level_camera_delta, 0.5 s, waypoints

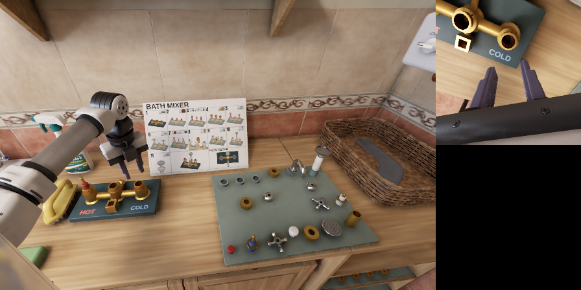R -263 429 426, -1 100 0, 74 1 67, 34. Base. Head 28 37. Camera 1472, 0 61 80, 100 0 0

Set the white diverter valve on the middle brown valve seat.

R701519499500500499500 B500500500
